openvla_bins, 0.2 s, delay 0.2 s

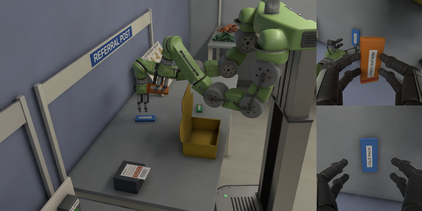R -86 -2 1770, 6 87 49, -6 49 -87, 89, tips 19 -52 146, 18 53 147, -18 54 147, -18 -54 147. L 1 -99 1530, -26 73 64, 9 67 -73, 35, tips 18 27 145, 18 -24 145, -18 -25 145, -18 28 147. Base. Camera 1763, -6 -87 -49

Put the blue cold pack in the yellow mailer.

129 151 141 128 128 127 154 128 127 128 128 127 128 128 127 128 128 129 128 128 128 128 128 128 128 41 128 128 128 128 128 128 128 128 128 128 128 128 128 128 128
